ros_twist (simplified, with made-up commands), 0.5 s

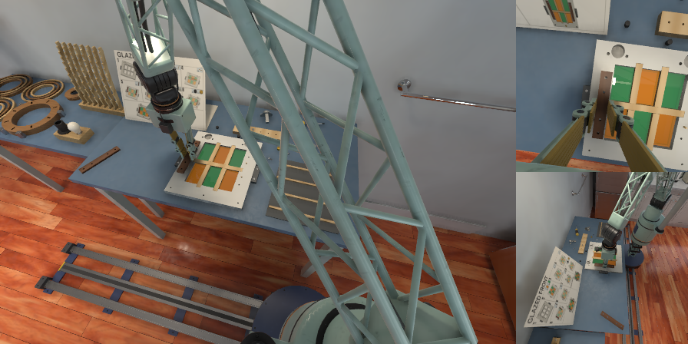R 511 631 924, 0 2 -100, 0 -100 -2, 27. Base. Camera 49 226 1582, 55 14 -82, 24 -97 0

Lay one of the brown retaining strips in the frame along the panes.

twist: {linear: {x: 0.001, y: -0.004, z: -0.010}, angular: {x: 0.00, y: 0.00, z: 0.00}}
gripper: {position: 0.017}
cmd_vel: {linear: {x: 0.000, y: 0.000}, angular: {z: 0.000}}
